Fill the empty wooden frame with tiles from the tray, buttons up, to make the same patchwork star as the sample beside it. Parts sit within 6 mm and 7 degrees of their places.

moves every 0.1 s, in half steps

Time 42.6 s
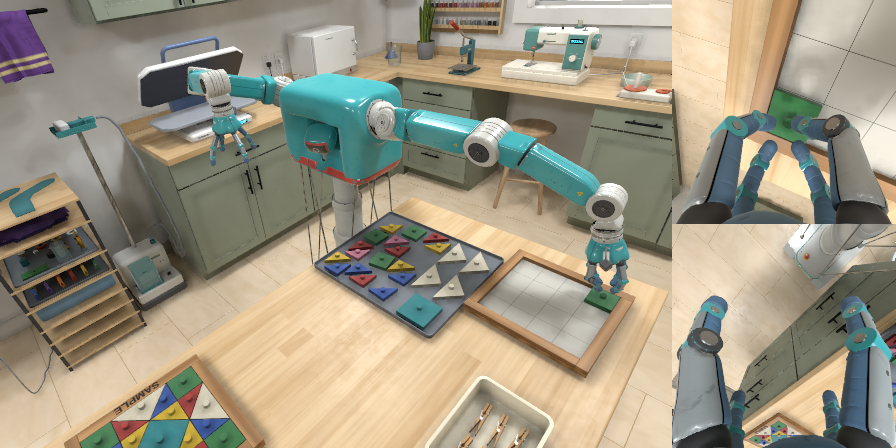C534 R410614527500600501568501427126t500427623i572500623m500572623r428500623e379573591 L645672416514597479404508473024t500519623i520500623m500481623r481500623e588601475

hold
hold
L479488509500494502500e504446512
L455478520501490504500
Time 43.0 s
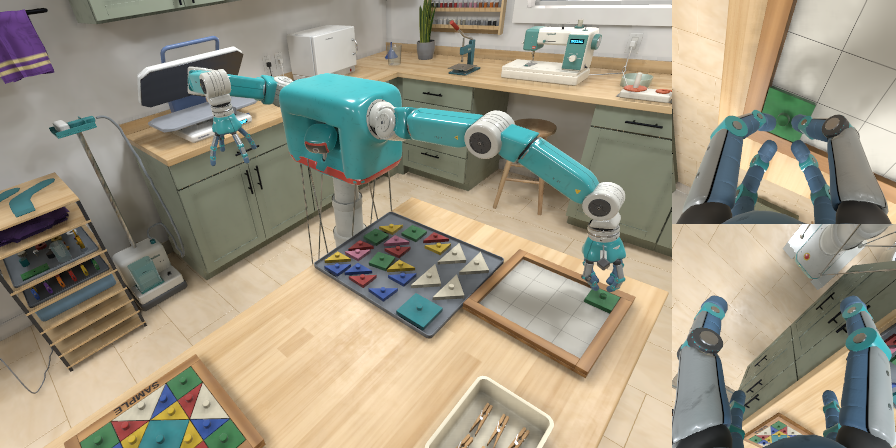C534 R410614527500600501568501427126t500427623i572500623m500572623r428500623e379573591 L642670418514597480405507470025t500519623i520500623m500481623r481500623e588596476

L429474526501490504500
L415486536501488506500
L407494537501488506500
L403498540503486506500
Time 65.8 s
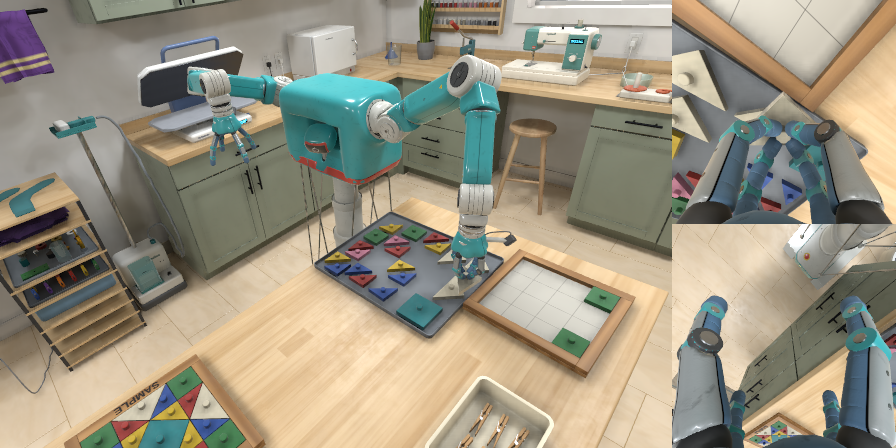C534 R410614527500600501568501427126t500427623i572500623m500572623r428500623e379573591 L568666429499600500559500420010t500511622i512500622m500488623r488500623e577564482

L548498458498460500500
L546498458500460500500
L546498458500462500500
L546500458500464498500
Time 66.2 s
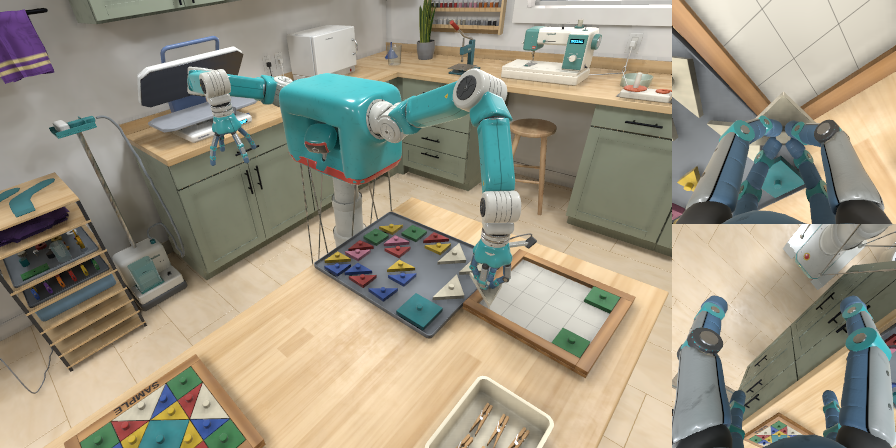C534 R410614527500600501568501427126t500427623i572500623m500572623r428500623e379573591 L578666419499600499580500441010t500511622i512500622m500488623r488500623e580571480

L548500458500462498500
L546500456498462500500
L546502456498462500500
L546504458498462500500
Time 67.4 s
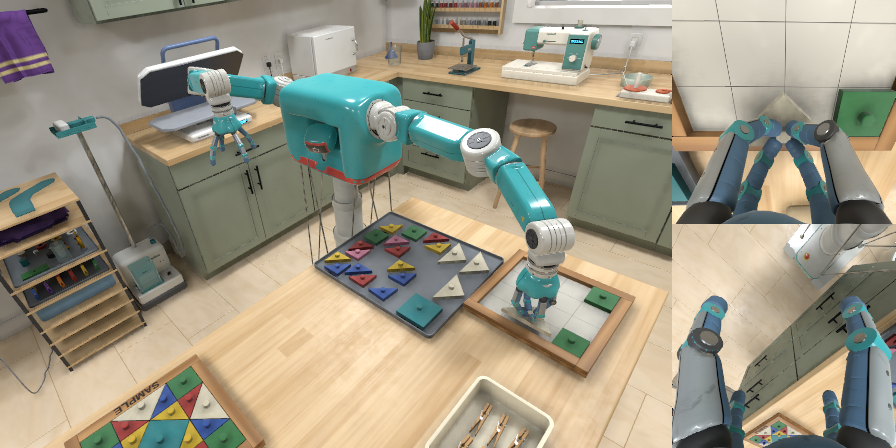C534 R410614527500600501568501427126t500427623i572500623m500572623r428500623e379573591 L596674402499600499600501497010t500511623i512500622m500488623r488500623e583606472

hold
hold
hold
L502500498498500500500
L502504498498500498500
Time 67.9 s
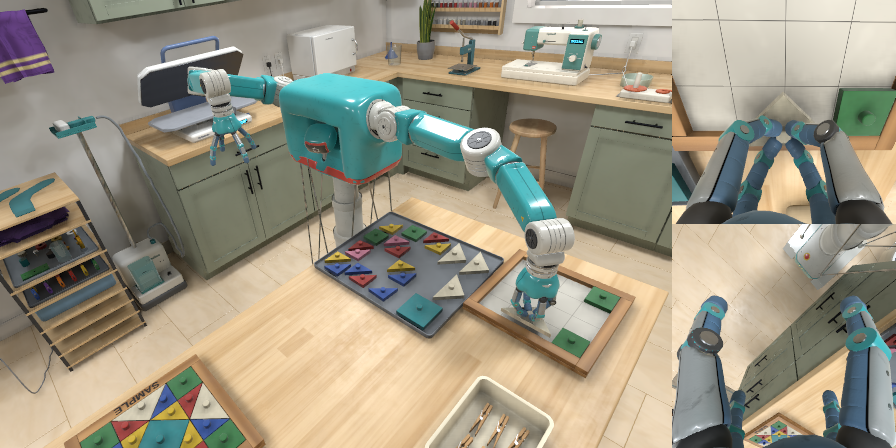C534 R410614527500600501568501427126t500427623i572500623m500572623r428500623e379573591 L596674401499600499600501497010t500511623i512500622m500488622r488500623e583606472

L502506498
L502506500
L500508502
L500508502
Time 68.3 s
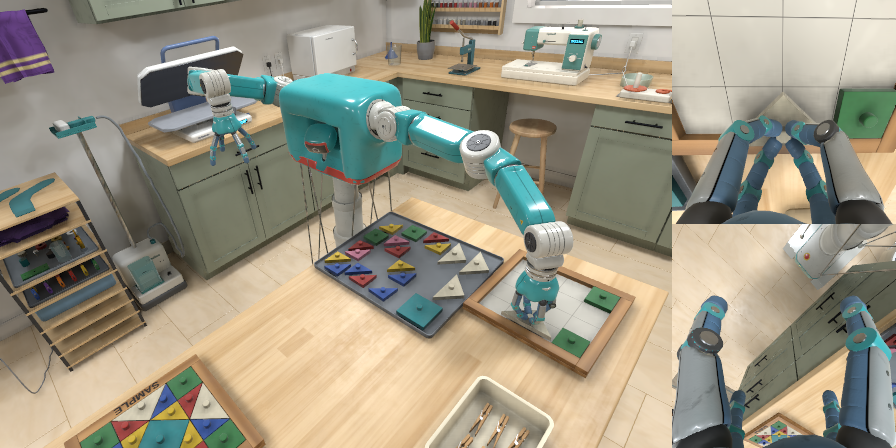C534 R410614527500600501568501427126t500427623i572500623m500572623r428500623e379573591 L596676401500600498600500497010t500511623i512500622m500488622r488500623e583607472

L500508500
L500506498
L500506500
L500506500
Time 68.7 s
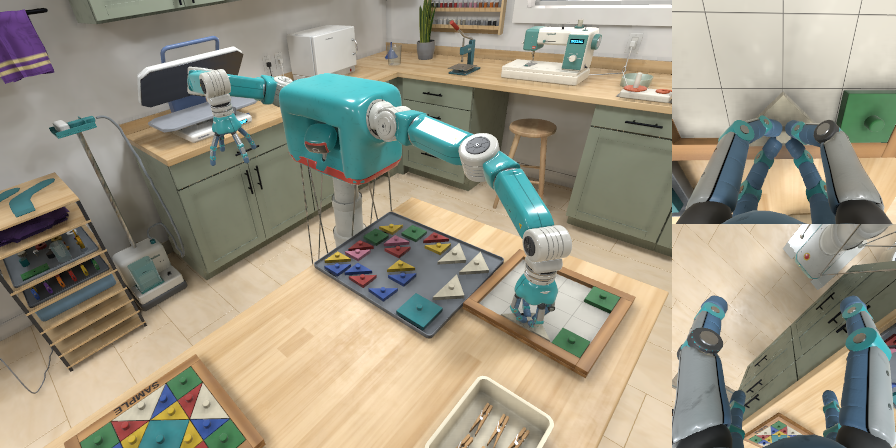C534 R410614527500600501568501427126t500427623i572500623m500572623r428500623e379573591 L596678401500600498600500497010t500511623i512500622m500488622r488500623e582609471

L500506500
L500506502
hold
L500498500t500493496i491501496m500510495r510501494
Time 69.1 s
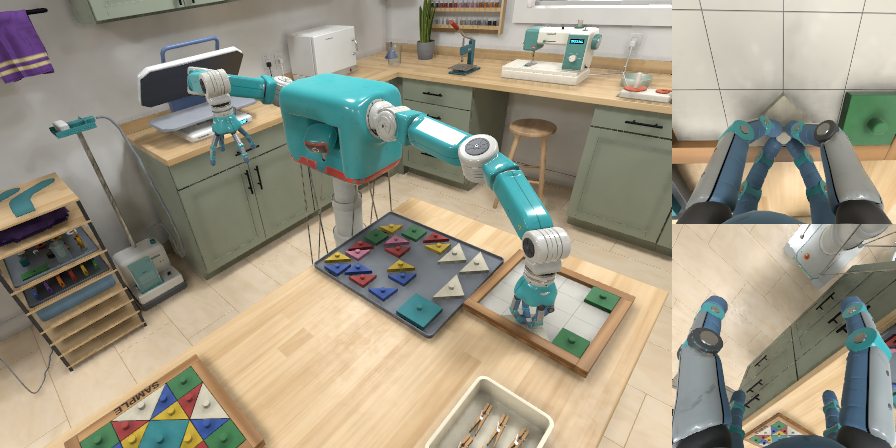C534 R410614527500600501568501427126t500427623i572500623m500572623r428500623e379573591 L596679401500600498600500497010t500511623i512500622m500488622r488500623e582610471

Li491501496
Li491501496
L500498502i491501496r510501495
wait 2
Lt500495498i494501497m500507497r507501497
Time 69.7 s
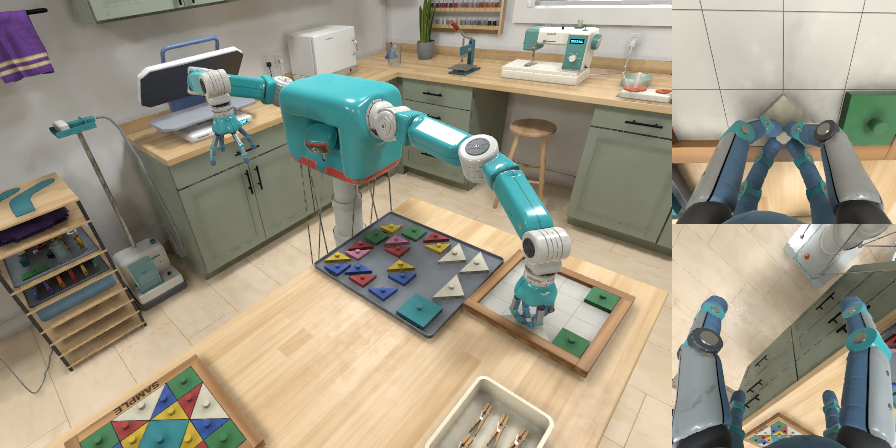C534 R410614527500600501568501427126t500427623i572500623m500572623r428500623e379573591 L596679401500600498600500497009t500511622i512500622m500488622r488500622e582609471

L500496502t500499499i499500499m500502499r502500499
L500492502t500501500i501500500m500499500r499500500
L502488500t500502500i502500500m500498500r498500500
L502478500t500503500i503500500m500497500r497500500
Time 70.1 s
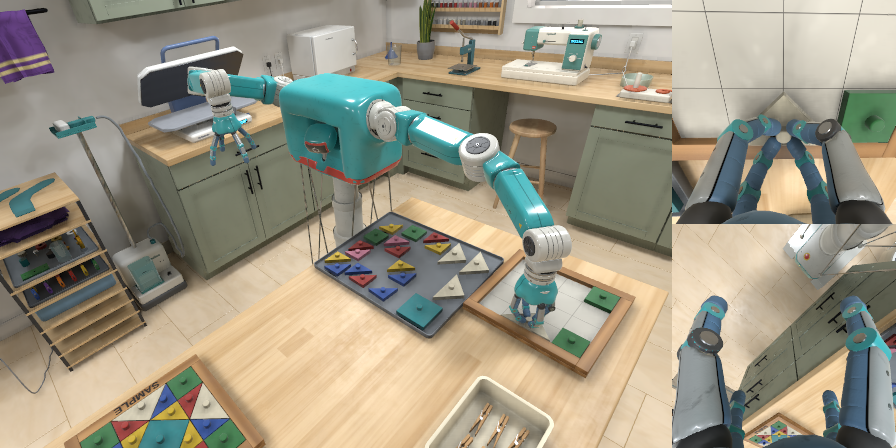C534 R410614527500600501568501427126t500427623i572500623m500572623r428500623e379573591 L596677401500600498600500497013t500513623i514500622m500486623r486500623e582609471

L498468502t500506500i505500500m500495500r495500500
L488462514r495500500
L476462528t500504500i504500500m500496500
L460466543r497500500
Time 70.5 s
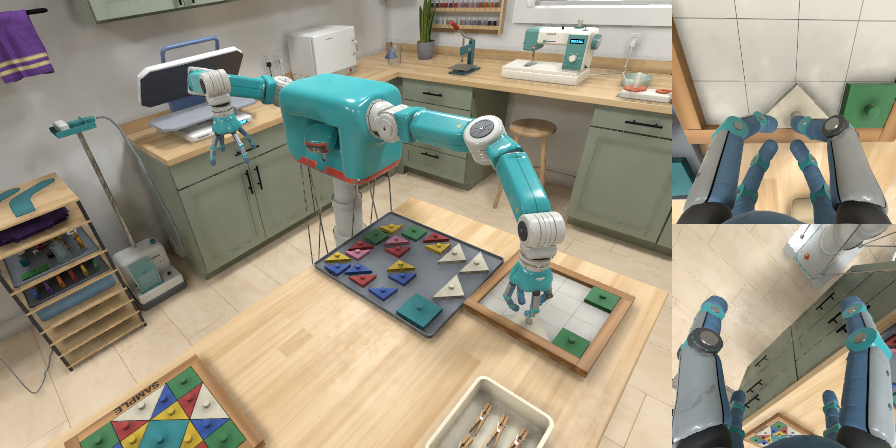C534 R410614527500600501568501427126t500427623i572500623m500572623r428500623e379573591 L592670405501600498600499497023t500519623i518500622m500481623r482500623e586599474

L444474556t500501500i502500500
L433484564i501500501
L430492568502500502500i501500501
L430498570
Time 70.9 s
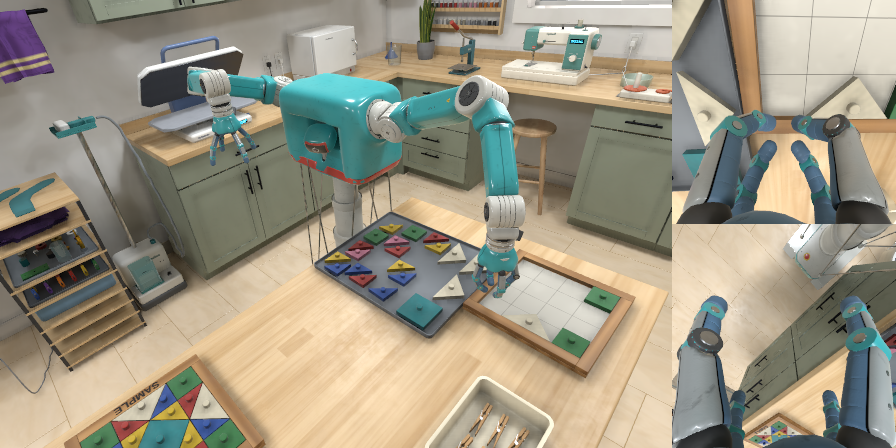C534 R410614527500600501568501427126t500427623i572500623m500572623r428500623e379573591 L577667418501600498600499497025t500519623i520500623m500481623r480500623e581575478

L432500570
L436502565502500502500
L441504558
L455510546
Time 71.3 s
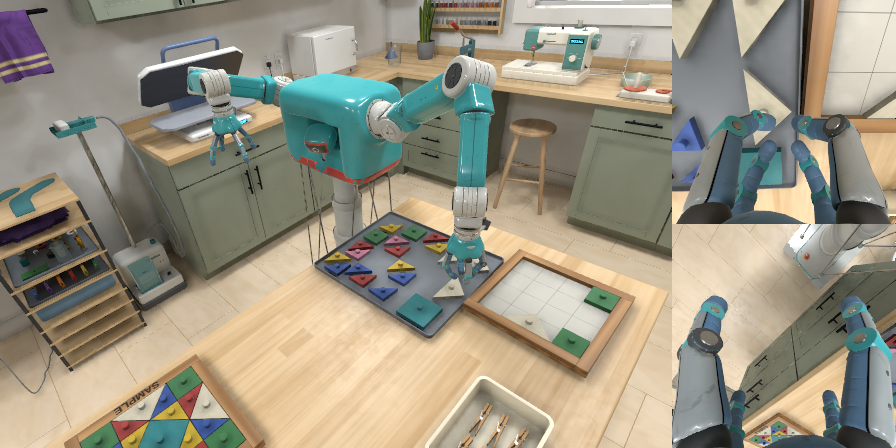C534 R410614527500600501568501427126t500427623i572500623m500572623r428500623e379573591 L564669432501600499600499497025t500519623i520500623m500481623r480500623e573563481

L467510532
L482506515
L497500505500500502500
hold
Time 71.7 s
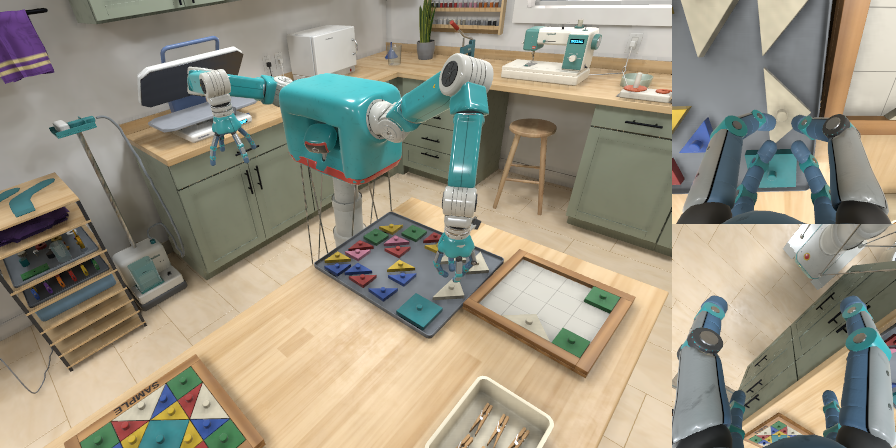C534 R410614527500600501568501427126t500427623i572500623m500572623r428500623e379573591 L560670435500600500600500497025t500519623i520500623m500481623r480500623e571562480

hold
L500516502
L499534504
L500538502502500502500
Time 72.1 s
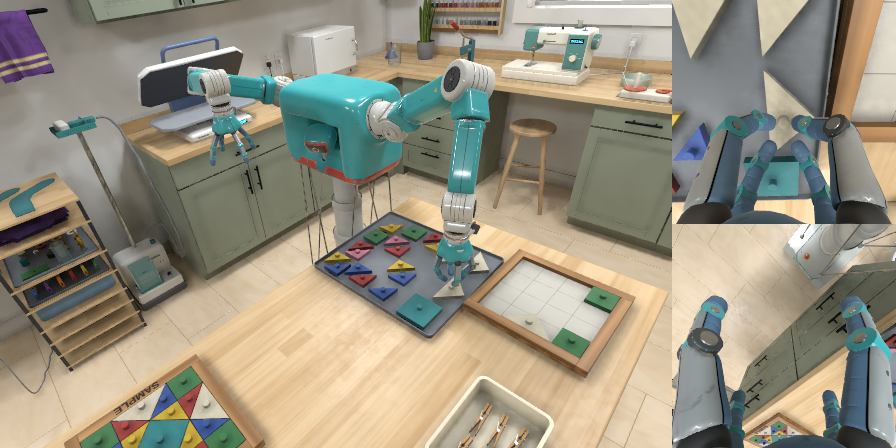C534 R410614527500600501568501427126t500427623i572500623m500572623r428500623e379573591 L560675435500600500600500497025t500519623i520500623m500481623r480500623e572564479

L500534500t500497500i496500500m500503500r503500500e523536490
L500524502t500496501i495500500m500504501r504500501
L500514502i495500500
L502508502t500495500i494500500m500505500r505500500
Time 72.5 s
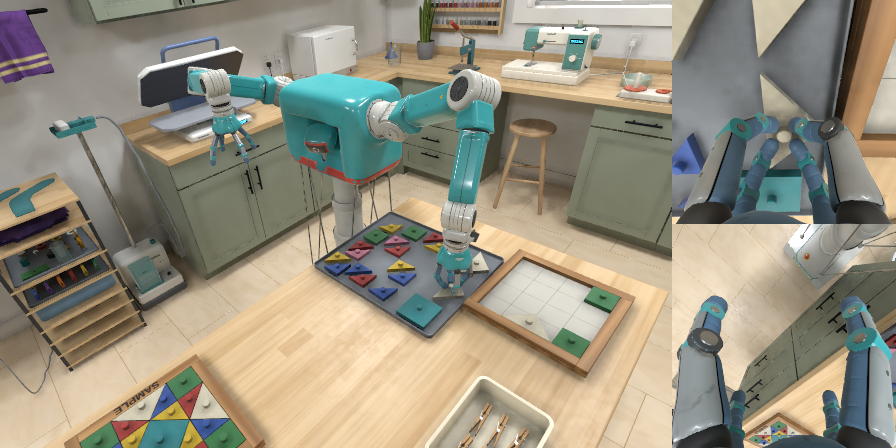C534 R410614527500600501568501427126t500427623i572500623m500572623r428500623e379573591 L560681435500600501600500497018t500516624i516500623m500484624r484500624e576570477

Lt500495500i495500500m500506500r506500500
L500500500t500496499i495500498m500506498r505500498
L500498502t500494497i491500495m500510495r510500495
L500488502t500491494i487500492m500513492r513500492
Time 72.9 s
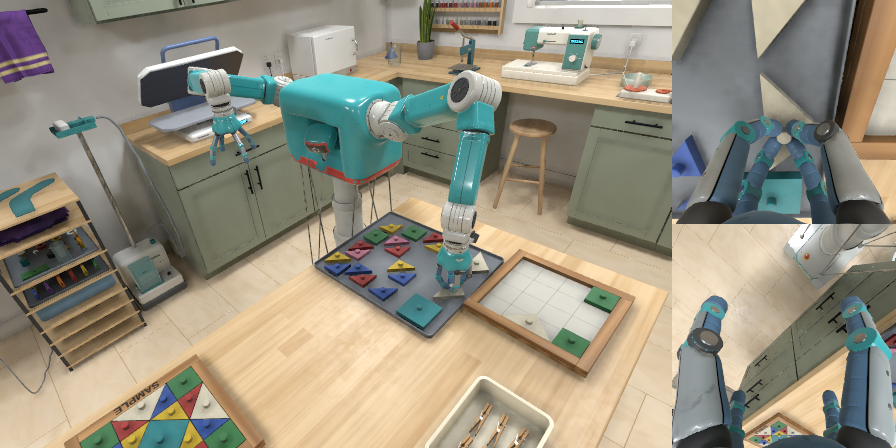C534 R410614527500600501568501427126t500427623i572500623m500572623r428500623e379573591 L560681435500600501600500497010t500512623i511500622m500488623r488500623e576571477

L500474500i488500493
L500458500t500492496i489500494m500512494r512500494
L504452501500504498500r511500494
L513458496498522498500
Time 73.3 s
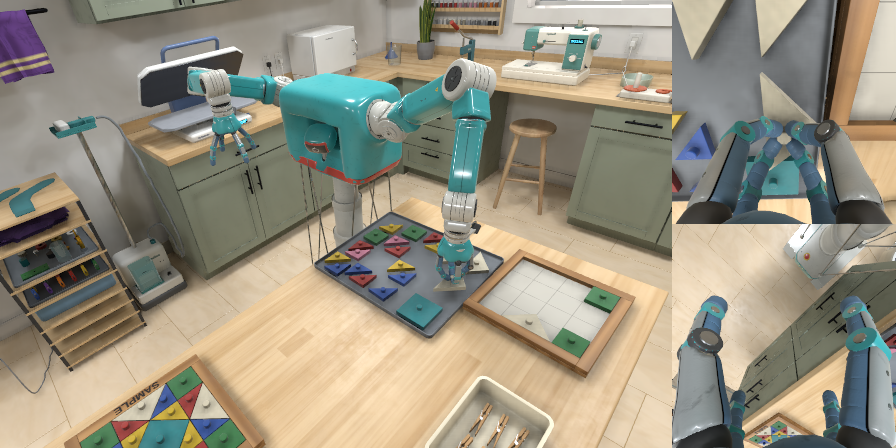C534 R410614527500600501568501427126t500427623i572500623m500572623r428500623e379573591 L561672435501600500600499494009t500511622i511500622m500488623r488500622e573564479

L525468490497542496500
L538476482497558494500
L547478478497570494500
L555482475497574492500
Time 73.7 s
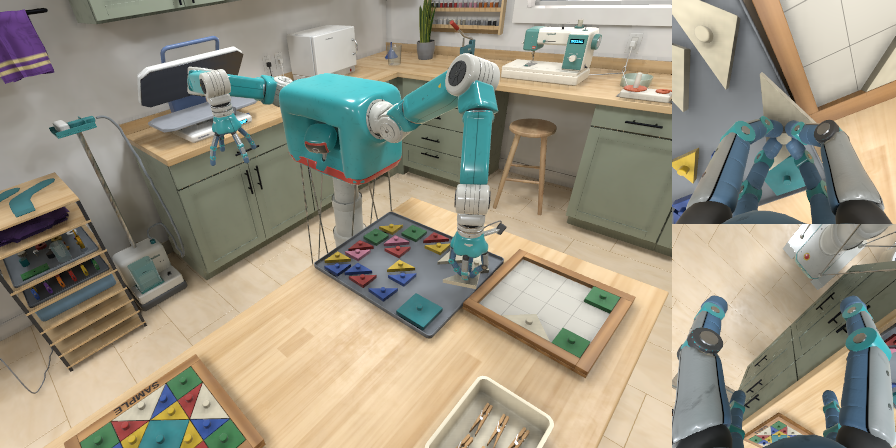C534 R410614527500600501568501427126t500427623i572500623m500572623r428500623e379573591 L569667431503600497586496450009t500511622i511500622m500488623r488500622e576563482

L559488474496572490500
L559492474498572490500
L560492472500574490500
L560494472500574490500
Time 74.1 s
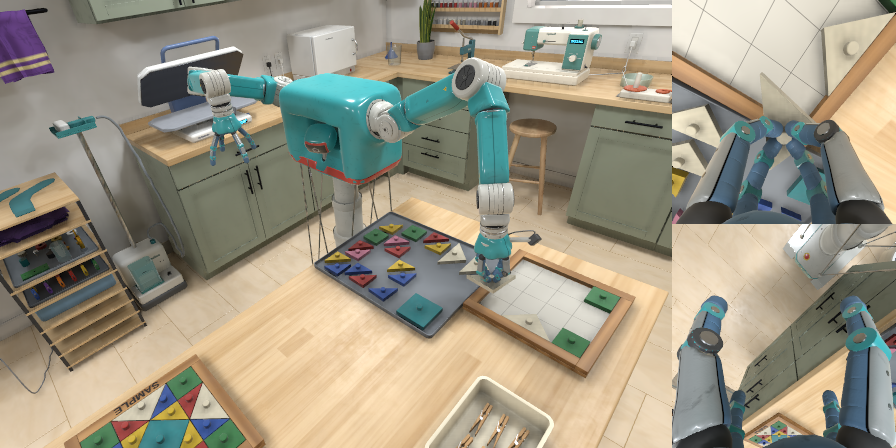C534 R410614527500600501568501427126t500427623i572500623m500572623r428500623e379573591 L582666424507599493547490412009t500511622i511500622m500488623r488500622e580566483

L560494472500572490500
L561494474500572488500
L559494474500572486500
L558496472502572486500
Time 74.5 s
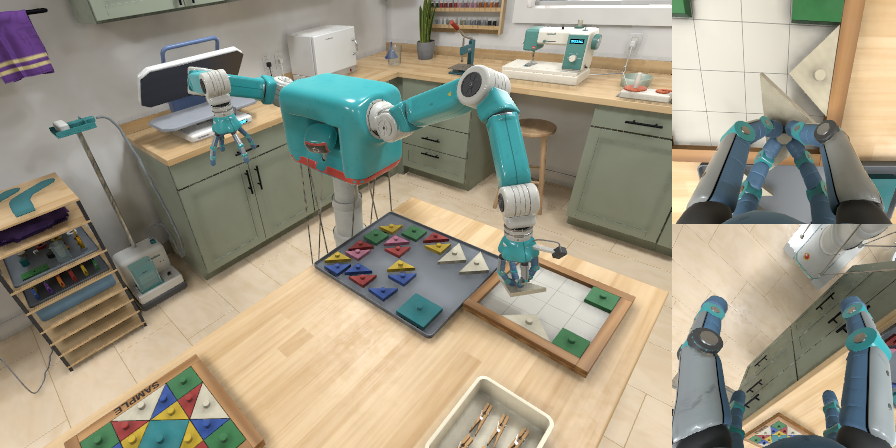C534 R410614527500600501568501427126t500427623i572500623m500572623r428500623e379573591 L596665418511599488493488401009t500511622i511500622m500488623r488500622e583570483

L560496472504572485500
L560494472504572485500
L561494474503572483500
L561496474505572483500
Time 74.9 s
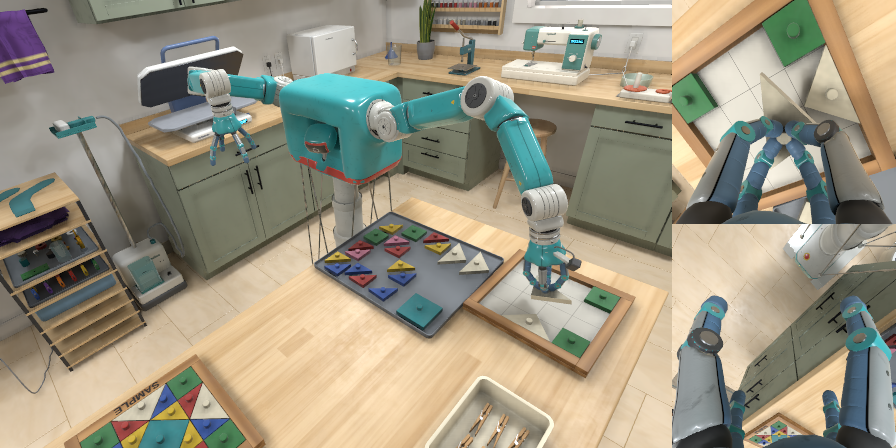C534 R410614527500600501568501427126t500427623i572500623m500572623r428500623e379573591 L609665411514598483442495419009t500511622i511500622m500488623r488500622e585576481

L560496472505572483500
L560500472507572483500i490501495r511501494
L558502472507570481500
L555506475507570481500
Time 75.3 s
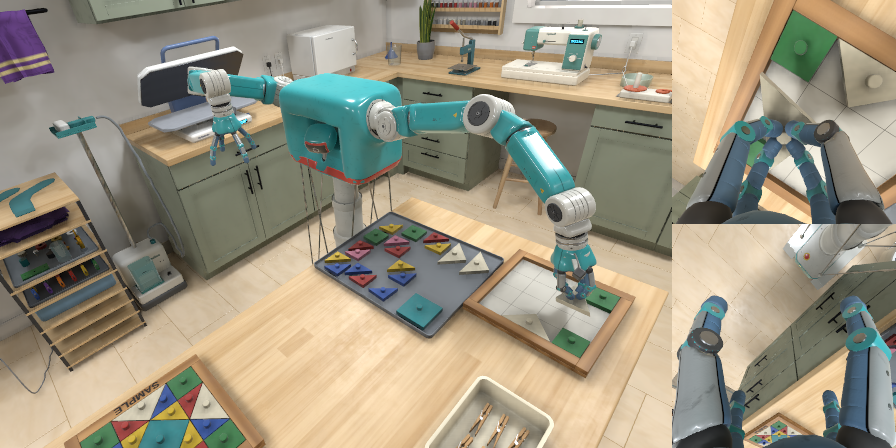C534 R410614527500600501568501427126t500427623i572500623m500572623r428500623e379573591 L622665405517596479409508460009t500511622i511500622m500488623r488500622e587585478

L549510478509570478500
L538514484507562481500
L527516490506550485500
L513516494505530491500
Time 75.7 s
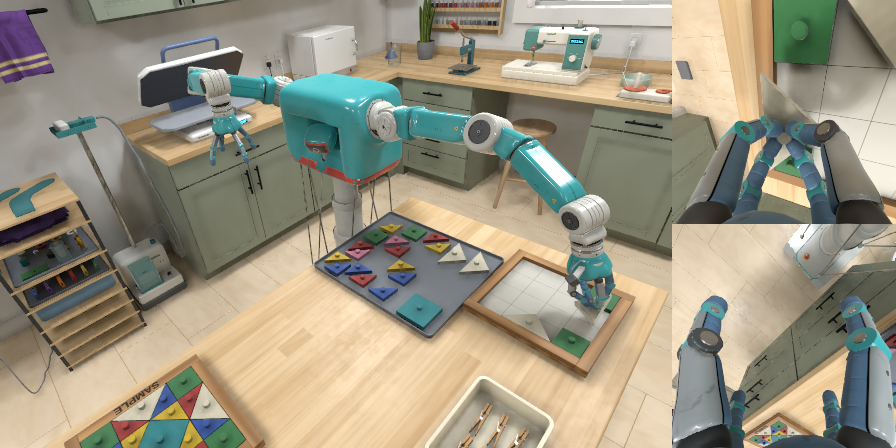C534 R410614527500600501568501427126t500427623i572500623m500572623r428500623e379573591 L629669401520595476402521501009t500511622i511500622m500488623r488500622e587595476

L504518499
L500512500
hold
hold
Lt500493496i492501496m500511494r510501495
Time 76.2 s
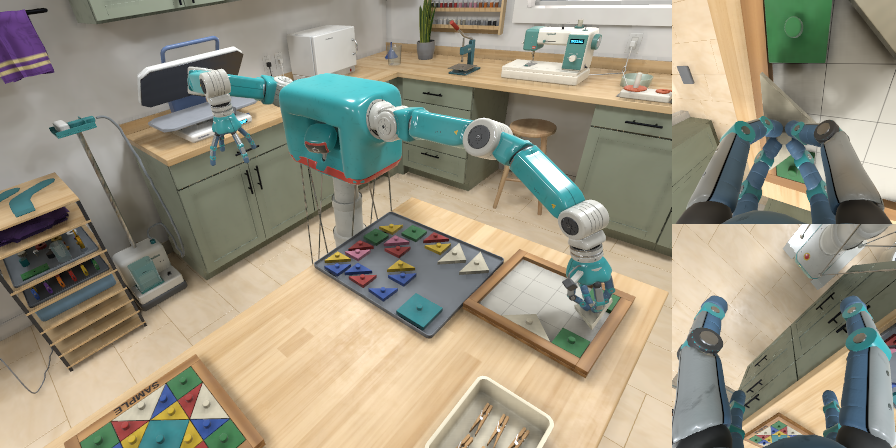C534 R410614527500600501568501427126t500427623i572500623m500572623r428500623e379573591 L629671401520595476402521503009t500511622i511500622m500488623r488500622e587599475

L500502500498498498500t500494497i494501497m500508496r507501497
L498506500t500496498i496501498m500506497r505501498
L498506500i497501498m500505497r504501498
L500506500t500497498i497501499m500505498r504501498
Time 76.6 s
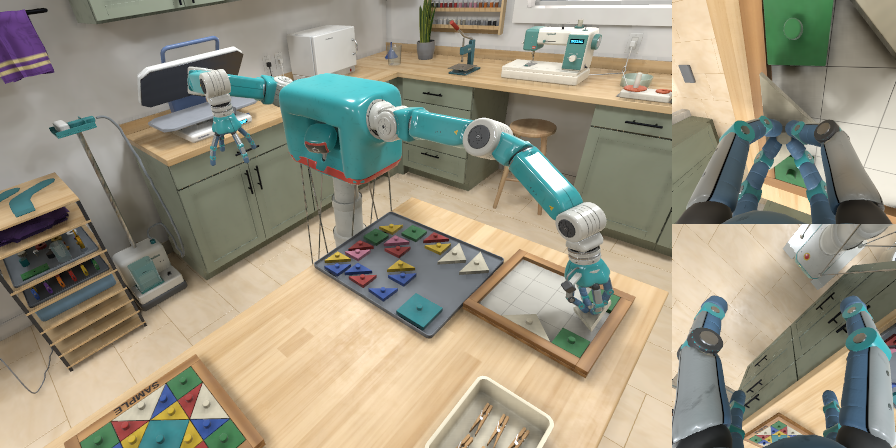C534 R410614527500600501568501427126t500427623i572500623m500572623r428500623e379573591 L629673401521595476402522502010t500511623i512500622m500488623r487500623e587598475

L500508502i498501499m500504498r503501498
L500510502i498501500r503501499
L502510500t500498499i498501499m500503498r503501499
L502508500i498501499r502501499
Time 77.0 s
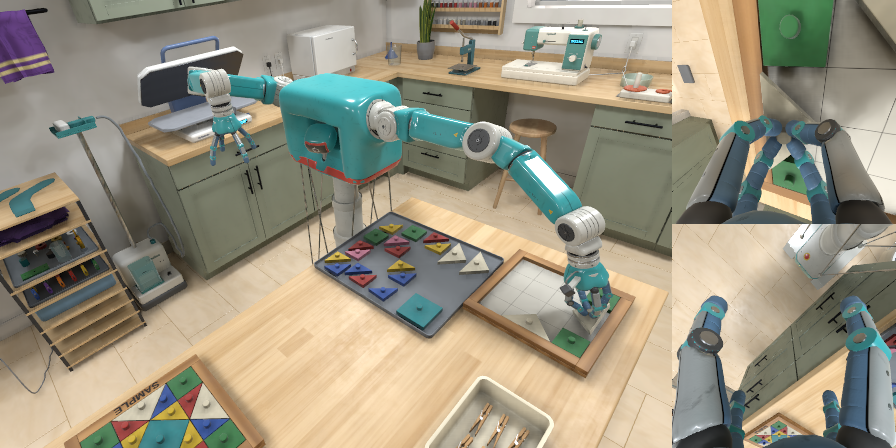C534 R410614527500600501568501427126t500427623i572500623m500572623r428500623e379573591 L629675401521595476402522502011t500512622i512500623m500487623r487500623e587601475

L502506500i498501499m500503499r502501499
L502504500i498501499r502501499
L502504498r502501499
L503504495r502501499
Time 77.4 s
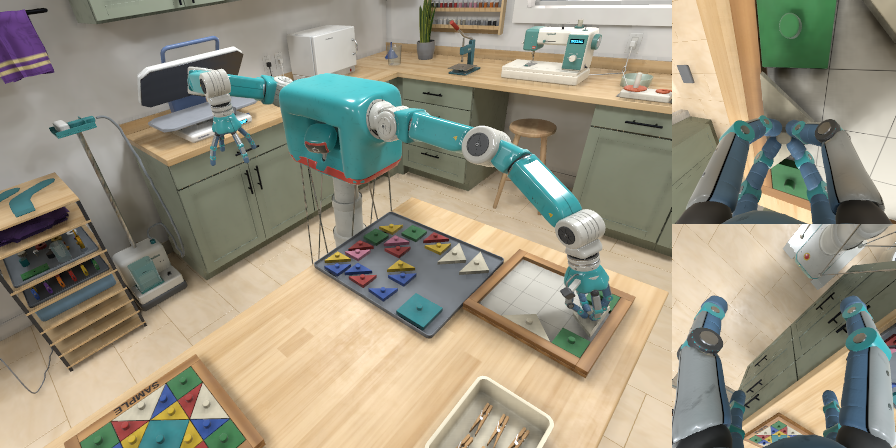C534 R410614527500600501568501427126t500427623i572500623m500572623r428500623e379573591 L629677400521595476402522502011t500512622i512500623m500487623r487500623e586603474

L505504495r502501499
L506506497r502501499
L504506499r502501499
L500508500m500504498r502501500
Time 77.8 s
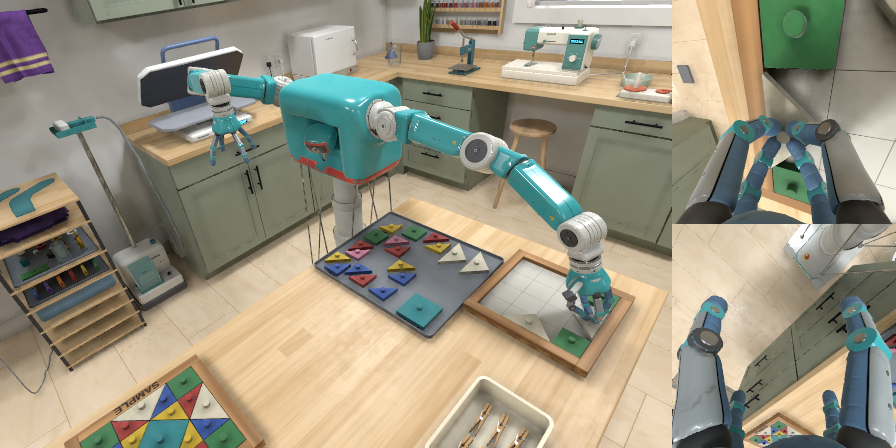C534 R410614527500600501568501427126t500427623i572500623m500572623r428500623e379573591 L630678400521595475402522502011t500511622i513500623m500486624r487500622e585607473

L500510500
L500512502
hold
hold
hold
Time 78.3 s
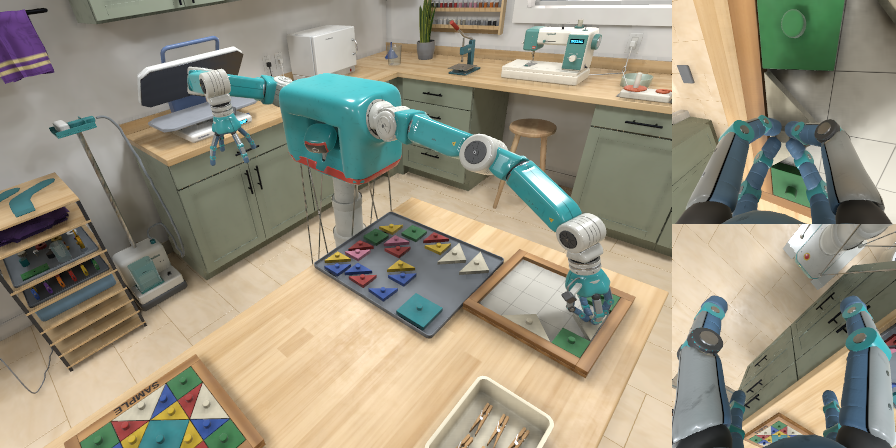C534 R410614527500600501568501427126t500427623i572500623m500572623r428500623e379573591 L630679400521595475402522502011t500511622i513500623m500486623r488500622e585608473

L502500500
hold
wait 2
L500498500t500499500i497500498m501505497r500501500
hold
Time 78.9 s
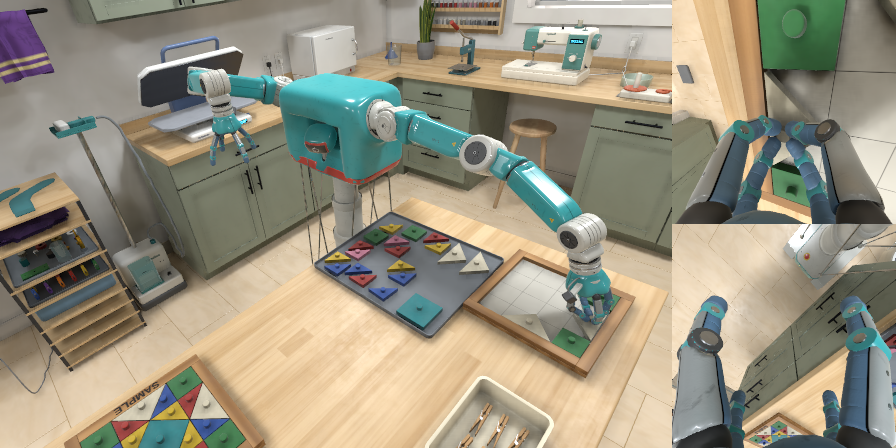C534 R410614527500600501568501427126t500427623i572500623m500572623r428500623e379573591 L630679400521595476402522502011t500511622i513500623m500487623r488500623e585608473

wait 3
L502502502t500499500i499500500m500502499
L500506502t500501500i500500501m500500501
L500508502t500502500i502500500m500498500r498500500
Lt500504500i503500500m500497500r497500500
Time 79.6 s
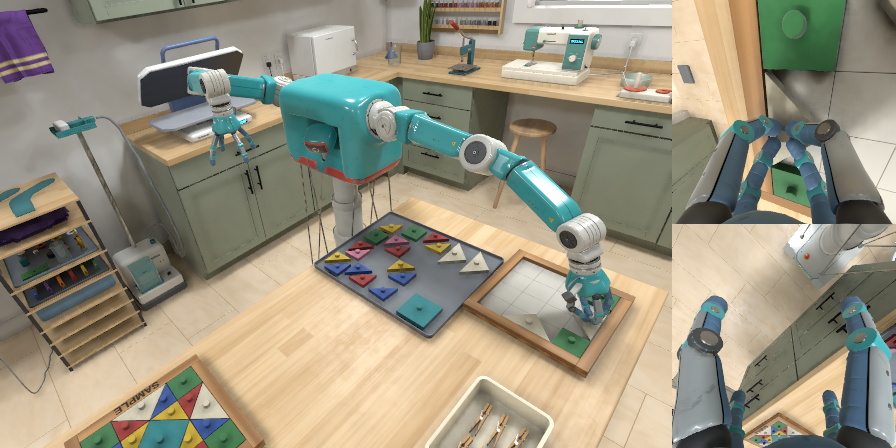C534 R410614527500600501568501427126t500427623i572500623m500572623r428500623e379573591 L630679399521595475403522502012t500511622i513500623m500486623r488500622e585609473

Lt500505500i504500499m500496499r495500500
Lt500508501i506500500m500495500r493500501
Lt500510502r491500502
Lt500510503i503500501r490500503
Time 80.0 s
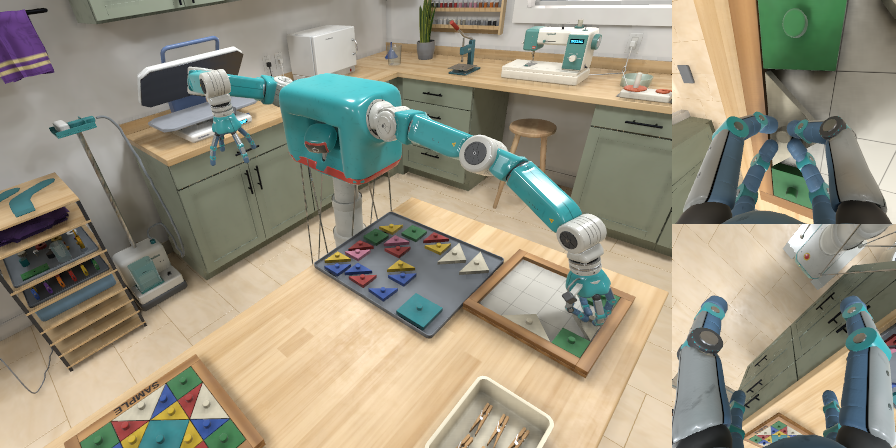C534 R410614527500600501568501427126t500427623i572500623m500572623r428500623e379573591 L630679399521595475403522502019t500514620i518500622m500482623r485500621e585609473

Lt500510504r490500503
L498504502t500510504i501500501r491500503
L498504502t500510504r491500503
L498502502t500510504r492500503
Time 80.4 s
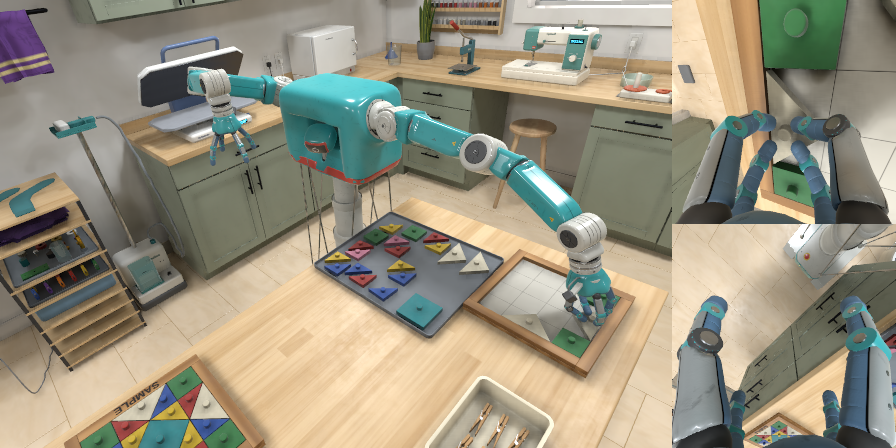C534 R410614527500600501568501427126t500427623i572500623m500572623r428500623e379573591 L630678400521595475403522502024t500518622i520500623m500481623r481500622e585608473

L498494502
L500482500r494500502
L500472500r498500501
L500468500t500498499r504500499
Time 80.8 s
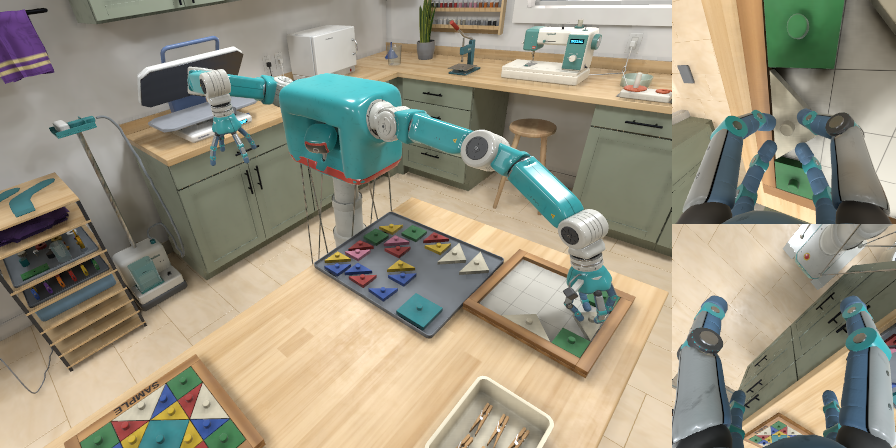C534 R410614527500600501568501427126t500427623i572500623m500572623r428500623e379573591 L630675400521595476402522502033t500527625i520500623m500481623r474500625e586605474

L502474502t500494498r506500499
L502488502500498500500t500493498
Lr503500499
hold
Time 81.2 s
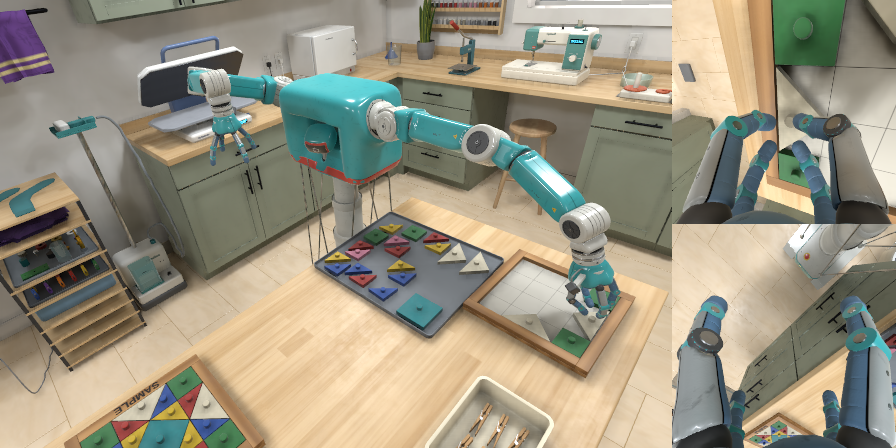C534 R410614527500600501568501427126t500427623i572500623m500572623r428500623e379573591 L630672400521595476402522501026t500520623i520500623m500481623r480500624e586602474

hold
L485486519498492502500
L470478537499482506500
L455476558499474508500
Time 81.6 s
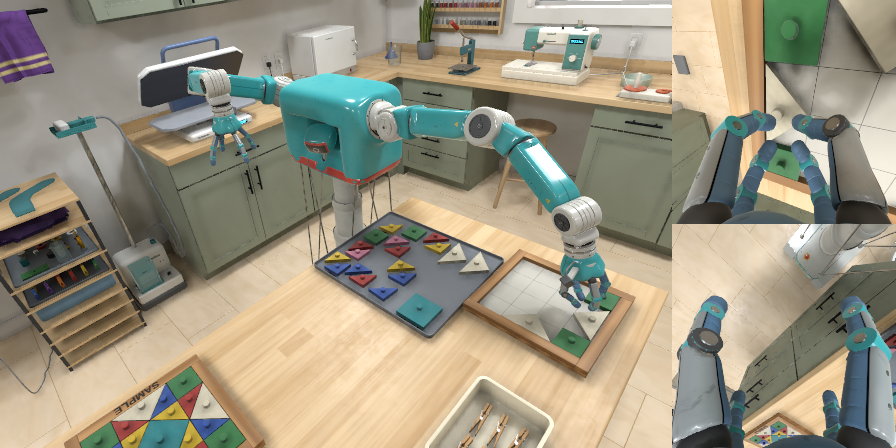C534 R410614527500600501568501427126t500427623i572500623m500572623r428500623e379573591 L626670405521595477402520492025t500520623i520500623m500481623r480500623e587592477

L443484570500468510500
L436490579500466512500
L432496582500466512500
L431496584502468512500
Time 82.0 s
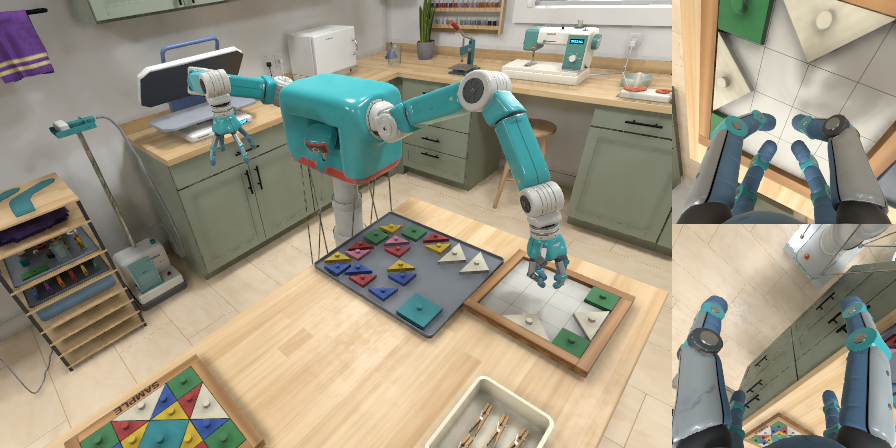C534 R410614527500600501568501427126t500427623i572500623m500572623r428500623e379573591 L611668422519597482406512468025t500520623i520500623m500481623r480500623e584571483

L429496585502468512500
L430498582502466514500
L430498582504466513500
L430496582504468513500
